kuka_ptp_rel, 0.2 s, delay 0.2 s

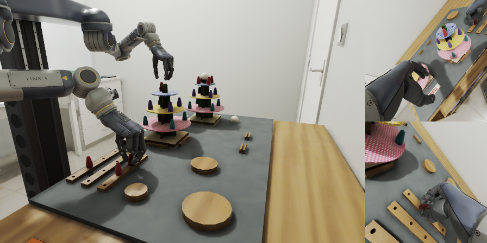R joints 50 64 -104 111 27 -69 57, 467 -133 43, 2 -9 -100, 98 21 0, 11, tips 15 32 125, 24 57 126, 7 59 126, -10 40 66, -21 39 59. L joints 107 81 -72 130 93 -73 3, 334 309 220, 0 0 -100, -94 33 0, 52, tips 15 -13 125, 23 -80 126, 6 -81 126, -10 -40 66, -21 -39 60. Torso joints 561. Base. Camera 822 -595 326, -38 88 -30, 92 39 0

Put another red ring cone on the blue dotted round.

R: PTP_REL {A1 -0.10, A2 0.41, A3 0.60, A4 0.40, A5 0.64, A6 -0.52, A7 -0.15}
R: GRIP(7.4)
L: GRIP(52.2)
